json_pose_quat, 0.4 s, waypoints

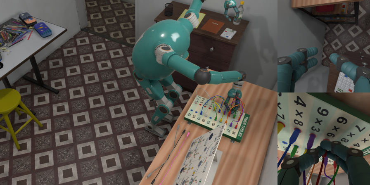R 596 -270 825, 7 -55 -83, 91 39 -17, 0, tips 0 -5 144, 12 2 144, -12 12 148. L 366 402 1078, 46 -21 -86, -89 -6 -46, 22, tips 0 20 145, 12 -19 146, -12 -19 147. Base. Camera 627 -1576 2193, -33 61 -72, 88 48 0
{"right": {"position": [0.596, -0.270, 0.825], "rotation": [0.184, 0.507, 0.812, -0.222], "gripper": 0.000, "thumb": [0.000, -0.005, 0.144], "index": [0.012, 0.002, 0.144], "middle": [-0.012, 0.012, 0.148]}, "left": {"position": [0.366, 0.402, 1.078], "rotation": [0.089, -0.684, 0.682, -0.245], "gripper": 0.022, "thumb": [0.000, 0.020, 0.145], "index": [0.012, -0.019, 0.146], "middle": [-0.012, -0.019, 0.147]}, "base": [0.000, 0.000, 0.000]}

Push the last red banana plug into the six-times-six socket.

{"right": {"position": [0.593, -0.273, 0.806], "rotation": [0.177, 0.507, 0.814, -0.223], "thumb": [0.000, 0.007, 0.138], "index": [0.012, -0.004, 0.141], "middle": [-0.012, -0.005, 0.141]}, "left": {"position": [0.367, 0.403, 1.077], "thumb": [0.000, 0.020, 0.146], "index": [0.012, -0.018, 0.146]}}
